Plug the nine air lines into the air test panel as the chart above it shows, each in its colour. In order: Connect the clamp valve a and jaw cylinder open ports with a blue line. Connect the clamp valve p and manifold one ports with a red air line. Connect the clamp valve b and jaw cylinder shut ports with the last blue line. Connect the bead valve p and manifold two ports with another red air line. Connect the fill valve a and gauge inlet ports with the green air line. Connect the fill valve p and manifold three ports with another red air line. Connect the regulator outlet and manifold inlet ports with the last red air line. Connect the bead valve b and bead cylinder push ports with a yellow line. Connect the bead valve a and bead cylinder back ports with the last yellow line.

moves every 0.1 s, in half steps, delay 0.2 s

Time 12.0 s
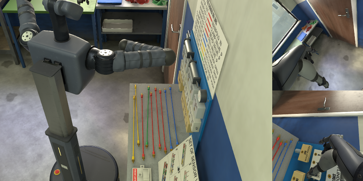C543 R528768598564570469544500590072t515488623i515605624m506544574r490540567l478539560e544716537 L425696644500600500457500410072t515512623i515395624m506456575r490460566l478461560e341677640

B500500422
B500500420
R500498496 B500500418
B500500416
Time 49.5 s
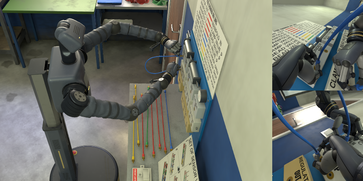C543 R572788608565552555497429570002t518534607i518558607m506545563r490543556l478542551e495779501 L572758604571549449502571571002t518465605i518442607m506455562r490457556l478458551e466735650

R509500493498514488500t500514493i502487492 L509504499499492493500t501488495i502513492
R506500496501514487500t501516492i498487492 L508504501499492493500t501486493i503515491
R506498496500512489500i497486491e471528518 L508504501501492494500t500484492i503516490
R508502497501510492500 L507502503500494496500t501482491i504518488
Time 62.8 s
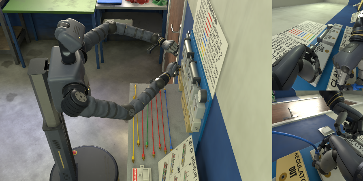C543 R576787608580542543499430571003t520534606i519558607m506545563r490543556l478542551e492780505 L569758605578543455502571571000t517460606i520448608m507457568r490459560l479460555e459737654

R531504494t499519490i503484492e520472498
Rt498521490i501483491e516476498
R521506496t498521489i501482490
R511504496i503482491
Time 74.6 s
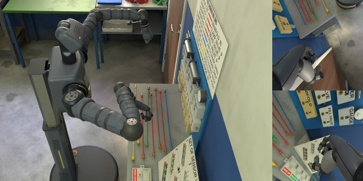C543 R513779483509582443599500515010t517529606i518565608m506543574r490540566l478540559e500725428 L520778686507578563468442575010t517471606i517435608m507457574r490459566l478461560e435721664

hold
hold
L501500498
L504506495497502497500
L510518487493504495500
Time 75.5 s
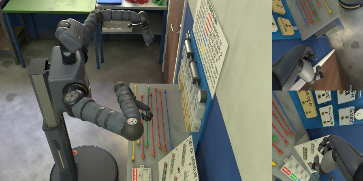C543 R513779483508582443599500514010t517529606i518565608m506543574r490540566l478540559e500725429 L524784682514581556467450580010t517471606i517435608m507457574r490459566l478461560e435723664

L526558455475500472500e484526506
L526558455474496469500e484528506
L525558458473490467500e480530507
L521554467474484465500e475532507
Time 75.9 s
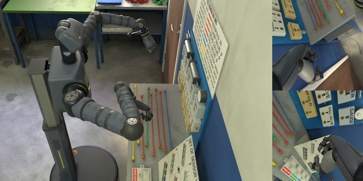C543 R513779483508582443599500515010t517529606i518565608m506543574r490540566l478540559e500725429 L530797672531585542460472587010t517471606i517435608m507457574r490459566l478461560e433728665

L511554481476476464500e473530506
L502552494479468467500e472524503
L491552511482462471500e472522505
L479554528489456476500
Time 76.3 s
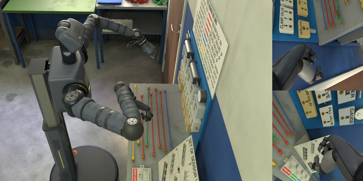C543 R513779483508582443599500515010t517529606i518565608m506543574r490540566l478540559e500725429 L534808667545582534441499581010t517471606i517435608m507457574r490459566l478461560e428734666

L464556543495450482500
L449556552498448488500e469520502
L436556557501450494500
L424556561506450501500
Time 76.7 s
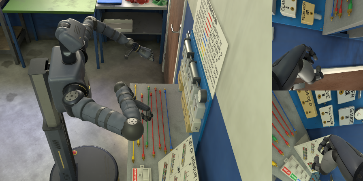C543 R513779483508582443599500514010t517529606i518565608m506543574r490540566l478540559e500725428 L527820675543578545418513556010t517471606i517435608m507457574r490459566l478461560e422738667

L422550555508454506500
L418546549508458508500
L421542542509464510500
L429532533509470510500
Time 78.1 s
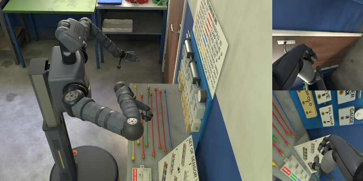C543 R513779483508582443599500515010t517529606i518565608m506543574r490540566l478540559e500725429 L495836694505574567400500507010t517471606i517435608m507457574r490459566l478461560e415740667

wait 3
R502498501
R507490505505500498500
R514478513510500491500
R524462521517500486500
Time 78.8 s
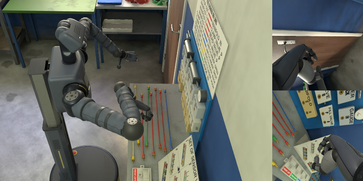C543 R514778483508582443599500514010t517529606i518565608m506543574r490540566l478540559e500724428 L495836695505574567400500507010t517471606i517435608m507457574r490459566l478461560e415740667

R534444528523502482500e493492491
R540424533529502478500e490492487
R543406536536502472500e488488486
R543384536540500467500e486482487
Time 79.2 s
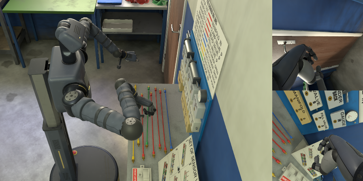C543 R520769489517588456598487513010t517529606i518565608m506543574r490540566l478540559e498722427 L495836695505574567400500507010t517471606i517435608m507457574r490459566l478461560e415740667

R541362531544498463500e480480481
R535340524548498460500e478480475
R524322515549498456500e480482481
R510306502551496452500e476482479
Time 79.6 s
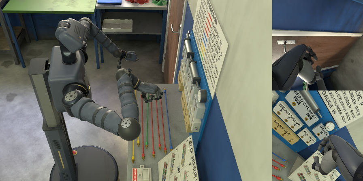C543 R530743497540590483592461505010t517529606i518565608m506543574r490540566l478540559e495718423 L495836695505574567400500507010t517471606i517435608m507457574r490459566l478461560e415740667

R492294488553494449500e474484476
R471288470553494447500e471482477
R450290454552494446500e473484477
R429298441549492447500e471486477
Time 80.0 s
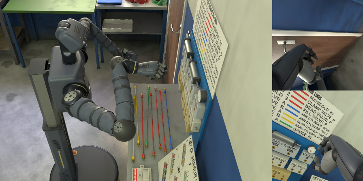C543 R532700498568571517573433487010t517529606i518565608m506543574r490540566l478540559e489714419 L495836695505574567400500507010t517471606i517435608m507457574r490459566l478461560e415740667

R413312430546490448500e471490477
R398330419545492447500e469492476
R389350413541492450500e472494479
R387374414535492454500e473494482
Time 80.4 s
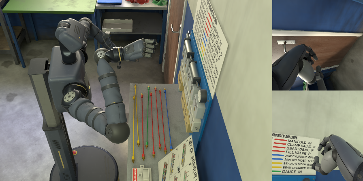C543 R516656486586531540546419464010t517529606i518565608m506543574r490540566l478540559e483711414 L495836695505574567400500507010t517471606i517435608m507457574r490459566l478461560e415740667

R390398418532494457500e479498484
R398420423527494462500e484502487
R409440433522494468500
R427458447517496477500
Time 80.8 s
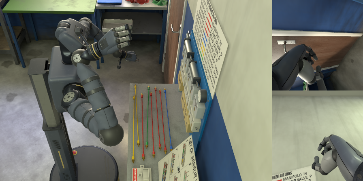C543 R493630468587491548522420445010t517529606i518565608m506543574r490540566l478540559e478710410 L495836694505574567400500507010t517471606i517435608m507457574r490459566l478461560e415740667

R445472461512498481500
R466484477509498489500
R487492490504500495500
hold
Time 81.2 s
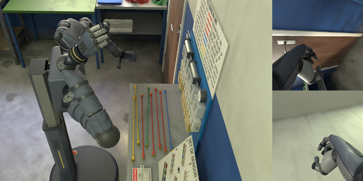C543 R478621457583472548511424436010t517529606i518565608m506543574r490540566l478540559e476710408 L495836694505574567400500507010t517471606i517435608m507457574r490459566l478461560e415740667

hold
hold
hold
hold
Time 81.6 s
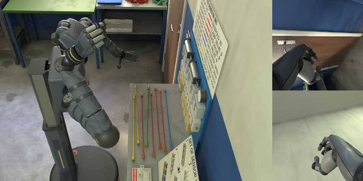C543 R477620456583471548510424435010t517529606i518565608m506543574r490540566l478540559e476710408 L495836695505574567400500507010t517471606i517435608m507457574r490459566l478461560e415740667

hold
R499502502
hold
R500500500
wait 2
B500500501
B500500506
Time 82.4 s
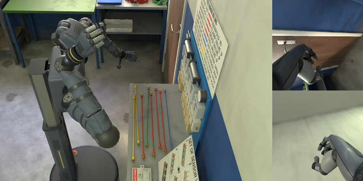C543 R477620457583471548510424435010t517529606i518565608m506543574r490540566l478540559e476710408 L495836695505574567400500507010t517471606i517435608m507457574r490459566l478461560e415740667

B500500514
L500500500 B500500523
L499500502500498500500 B500500530
R501500503 L497500501 B500500538
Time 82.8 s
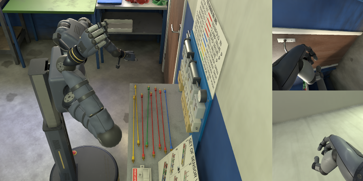C543 R480620459581471551513424436010t517529606i518565608m506543574r490540566l478540559e480710411 L489836698502574567400500503010t517471606i517435608m507457574r490459566l478461560e410740668

B500500545
L497500501 B500500552
B500500558
B500500565
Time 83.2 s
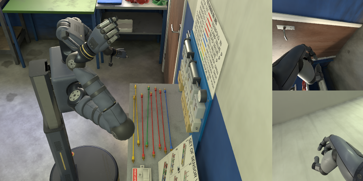C543 R488620469574471561521424438010t517529606i518565608m506543574r490540566l478540559e494710422 L466836707493574567401500490010t517471606i517435608m507457574r490459566l478461560e392740667

R499500502 B500500570
L497500501 B500500574
R499500502500498500500 B500500577
B500500580
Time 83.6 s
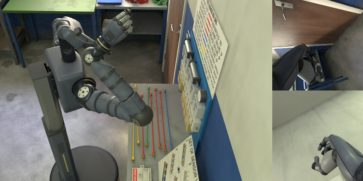C543 R498620488560471574533424443010t517529606i518565608m506543574r490540566l478540559e514710442 L428836716480574564405500470010t517471606i517435608m507457574r490459566l478461560e363740661

B500500583
B500500585
B500500585
B500500585
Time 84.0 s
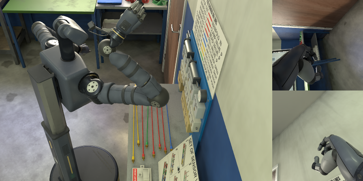C543 R505620511540471587546424454010t517529606i518565608m506543574r490540566l478540559e531710471 L382836716465574557415500447010t517471606i517435608m507457574r490459566l478461560e332740647

B500500584
B500500582
B500500579
B500500576
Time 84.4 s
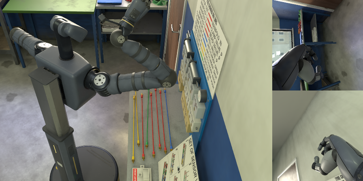C543 R505620536517471594556424466010t517529606i518565608m506543574r490540566l478540559e541710503 L336836704452574546430500428010t517471606i517435608m507457574r490459566l478461560e304740625

B500500573
B500500568
B500500562
B500500555
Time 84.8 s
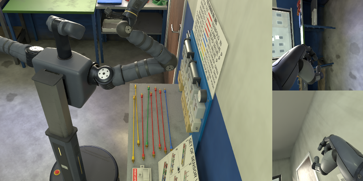C543 R501620558496471595562424479010t517529606i518565608m506543574r490540566l478540559e543710533 L299836685443574535448500415010t517471606i517435608m507457574r490459566l478461560e286740601

L502500501 B500500548
B500500541
R503500497 B500500534
L502498501 B500500527
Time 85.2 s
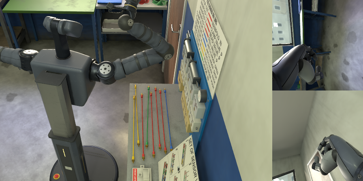C543 R495620571482471594564424489010t517529606i518565608m506543574r490540566l478540559e541710554 L277836667439574526461500408010t517471606i517435608m507457574r490459566l478461560e276740583

R501500498500502500500 B500500519
R501500498 L504498502 B500500510
L504500502 B504500503
B515500500
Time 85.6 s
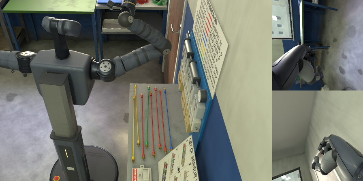C543 R493620576477471593565424492010t517529606i518565608m506543574r490540566l478540559e539710562 L269836659437574522466500406010t517471606i517435608m507457574r490459566l478461560e273740575

B530500499
B544500499
B550500500
B549500500
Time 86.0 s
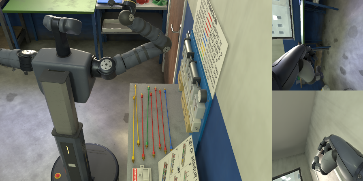C543 R494620585477470593565424492010t517529606i518565608m506543574r490540566l478540559e540710573 L271836670437574523466500406010t517471606i517435608m507457574r490459566l478461560e274740586

B540500500
B526500500
B510500499
B501500495
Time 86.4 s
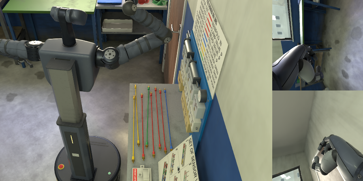C543 R497621607477471593565424492010t517529606i518565608m506543574r490540566l478540559e542710590 L273837689437574522467499406010t517471606i517435608m507457574r490459566l478461560e277740603

B498500488
B499500479
L502502505500502500500 B500500472
R504502506 B500500465
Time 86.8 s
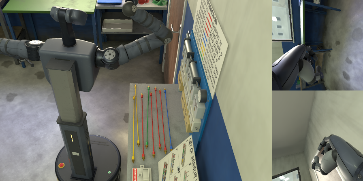C543 R498620601480470593565424490010t517529606i518565608m506543574r490540566l478540559e543710585 L277836691438574525463500407010t517471606i517435608m507457574r490459566l478461560e278740607

L504500502 B500500459
B500500452
R501498494 B500500447
B500500441
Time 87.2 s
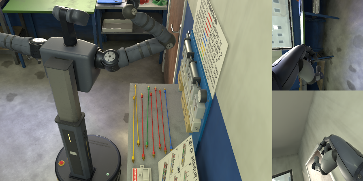C543 R503620591491471595563424482010t517529606i518565608m506543574r490540566l478540559e546710569 L295836707441574532452500412010t517471606i517435608m507457574r490459566l478461560e286740623

L501500503 B500500436
B500500431
L502498501 B500500427
R500500496 B500500423
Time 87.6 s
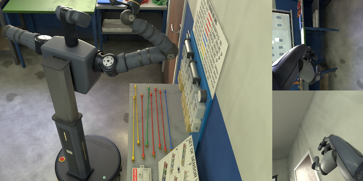C543 R508620573509471595559424471010t517529606i518565608m506543574r490540566l478540559e546710544 L325837726448574542437500423010t517471606i517435608m507457574r490459566l478461560e300740645

B500500420
B500500417
B500500416
B500500415
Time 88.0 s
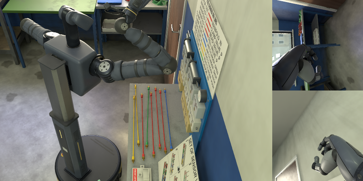C543 R509620549531471590550424458010t517529606i518565608m506543574r490540566l478540559e540710512 L368836741460574553420500440010t517471606i517435608m507457574r490459566l478461560e324740668

B500500414
B500500413
B500500414
B500500416
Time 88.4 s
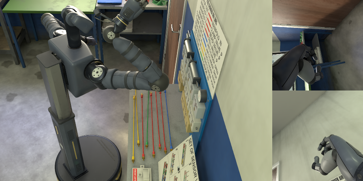C543 R505620524553471580538424447010t517529606i518565608m506543574r490540566l478540559e525710480 L416836745474574562408500462010t517471606i517435608m507457574r490459566l478461560e356740685

B500500419
B500500421
B500500424
B500500428
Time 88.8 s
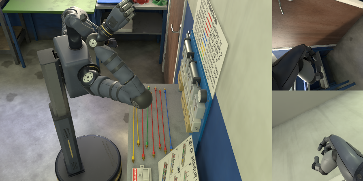C543 R494620502571471564524424439010t517529606i518565608m506543574r490540566l478540559e503710454 L462836738490574566401500485010t517471606i517435608m507457574r490459566l478461560e389740694

B500500433
B500500438
B500500443
B500500448
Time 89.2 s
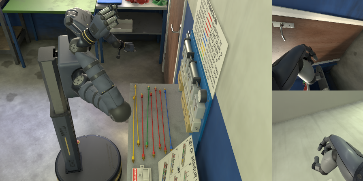C543 R482620485582471549511424436010t517529606i518565608m506543574r490540566l478540559e481710438 L498836723504574567400500505010t517471606i517435608m507457574r490459566l478461560e417740696

L497500501 B500500455
B500500462
B500500469
R501500503 B500500475
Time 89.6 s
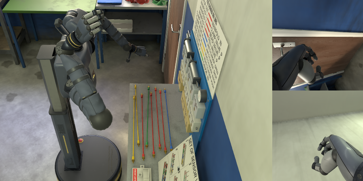C543 R471620476588471537502424435010t517529606i518565608m506543574r490540566l478540559e464710429 L520836710513574566402500519010t517471606i517435608m507457574r490459566l478461560e436740693

L499500502 B500500482
L497500503 B500500490
hold
hold
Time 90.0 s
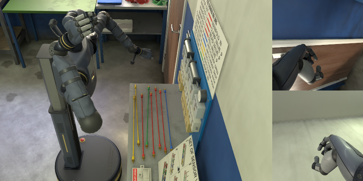C543 R467620473590471532498424435010t517529606i518565608m506543574r490540566l478540559e457710426 L528836703517574565403500525010t517471606i517435608m507457574r490459566l478461560e444740692

hold
hold
hold
L500500500
R500504500 L500504500
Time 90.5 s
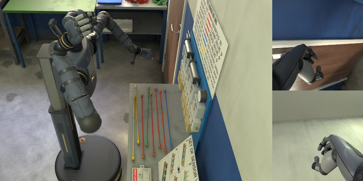C543 R467620473590471532498424435010t517529606i518565608m506543574r490540566l478540559e457710426 L528836704517574565403500525010t517471606i517435608m507457574r490459566l478461560e444740692

R500512500e500512500 L500512500e500512500
R500518500e500520500 L500518500e497520501
R500524500e501524503 L500524500e497526501
R500530500e502530501 L500530500e500530500
R500538500e500536500 L500538500e500538500
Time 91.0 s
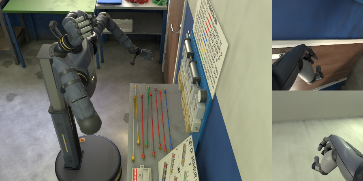C543 R467623473590471532498424435010t517529606i518565608m506543574r490540566l478540559e457714426 L528839704517574565403500525010t517471606i517435608m507457574r490459566l478461560e444744692

R500542500e499542497 L500544500e503540499
R498548499e495546496 L501548498e507542499
R500546500e497546497 L501544498e504540500
R500542500e500544500 L498542499e500542500
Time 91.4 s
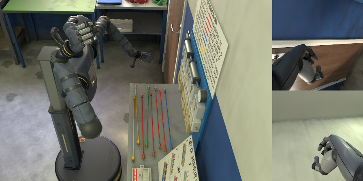C543 R467632473590471532498424435010t517529606i518565608m506543574r490540566l478540559e457723425 L528848704517574565403500525010t517471606i517435608m507457574r490459566l478461560e445752691

R500544500e500544500 L499544502e500544500
R500544500e500544500 L499544502e500544500
R500542500e500542500 L500542500e500542500
R499542497e500542500 L500540500e500542500
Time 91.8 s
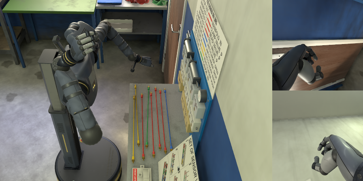C543 R467642473590471532498424435010t517529606i518565608m506543574r490540566l478540559e456732425 L528858704517574565403500525010t517471606i517435608m507457574r490459566l478461560e445762691

R498540499e502540501 L500538500e497540501
R500540500e500540500 L500540500e498542499
R500538500e500540500 L500540500e500540500
R500542500e500542500 L498544499e502542501
